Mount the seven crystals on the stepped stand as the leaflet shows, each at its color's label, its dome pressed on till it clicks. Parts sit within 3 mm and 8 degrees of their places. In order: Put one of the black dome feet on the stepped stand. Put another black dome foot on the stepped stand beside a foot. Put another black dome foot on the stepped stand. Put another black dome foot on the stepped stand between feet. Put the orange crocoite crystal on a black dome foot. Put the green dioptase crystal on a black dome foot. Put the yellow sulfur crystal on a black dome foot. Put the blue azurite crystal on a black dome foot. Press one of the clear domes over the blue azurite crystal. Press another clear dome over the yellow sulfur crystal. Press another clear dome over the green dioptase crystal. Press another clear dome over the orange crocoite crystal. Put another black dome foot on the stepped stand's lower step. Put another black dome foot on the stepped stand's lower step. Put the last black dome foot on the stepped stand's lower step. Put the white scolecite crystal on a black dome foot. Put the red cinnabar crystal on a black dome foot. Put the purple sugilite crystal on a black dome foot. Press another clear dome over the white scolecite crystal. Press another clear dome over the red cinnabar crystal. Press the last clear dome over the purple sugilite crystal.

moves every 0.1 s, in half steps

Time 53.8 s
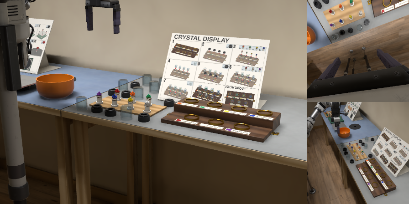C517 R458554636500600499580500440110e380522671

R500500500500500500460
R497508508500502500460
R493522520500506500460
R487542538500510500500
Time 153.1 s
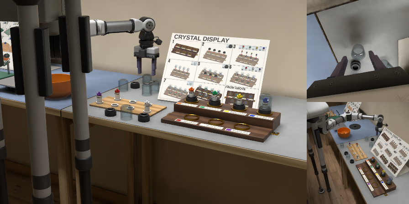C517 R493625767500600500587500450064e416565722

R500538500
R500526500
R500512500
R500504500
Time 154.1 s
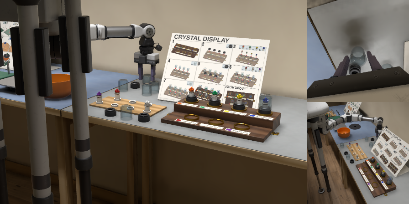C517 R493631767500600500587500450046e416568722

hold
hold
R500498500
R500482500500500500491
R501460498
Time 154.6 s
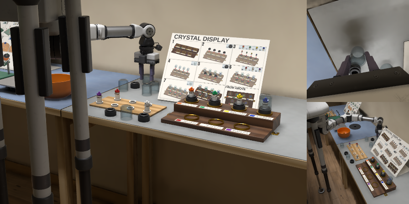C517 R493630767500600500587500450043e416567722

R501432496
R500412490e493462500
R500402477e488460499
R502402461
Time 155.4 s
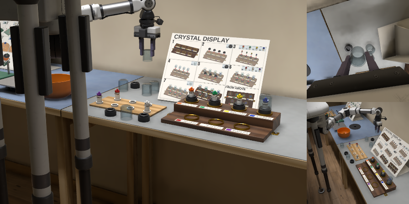C517 R494597750500600501587500450043e410552721

R510488390
R518498389
R532500391
R541500396
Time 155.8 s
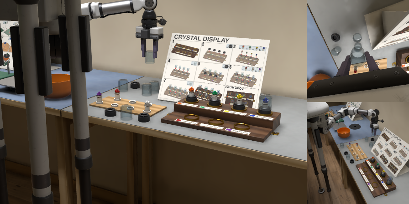C517 R498595727500600501587500450043e410551721

R550500400
R558500403
R564500408
R567500410
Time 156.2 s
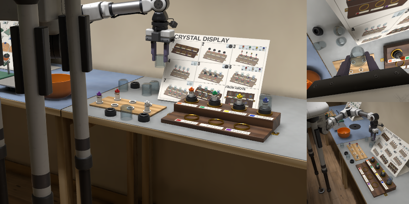C517 R510595707500600501587500450043e422549720

R572500414
R575500416
R578498419498500499500
R579498422e593504470
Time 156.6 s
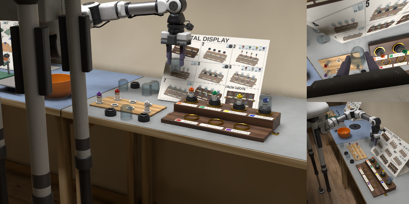C517 R526595689500600500587500450043e441547716

R580500423
R582500424
R584498425
R584498425
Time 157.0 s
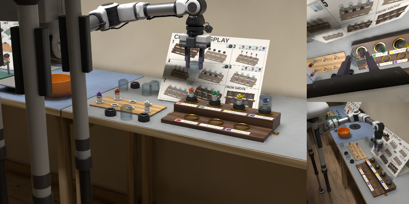C517 R543595673500600500587500451043e460547707

R582498427
R582498427
R584498425
R584498425
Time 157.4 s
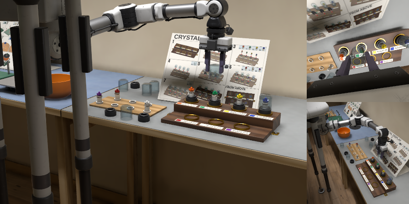C517 R560595657499600500587501450043e478546692

R581500428
R576504435
R562514447498500499500
R547524460
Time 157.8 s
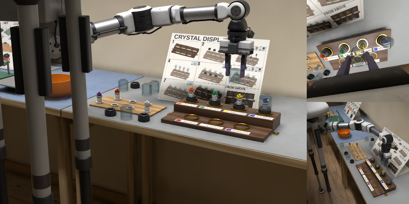C517 R576596644499600500587501450043e492547674

R526528479
R510526493
R502518501
R499510502
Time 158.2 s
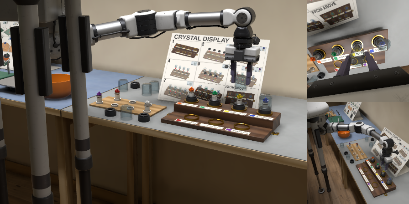C517 R579601641500600500587500451043e494550670

hold
hold
hold
R499524502
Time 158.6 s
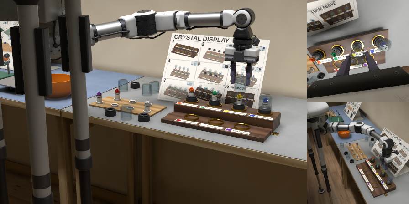C517 R579602641500600500587500450043e494550670

R499546504
R499554504
R500544503
R500534500
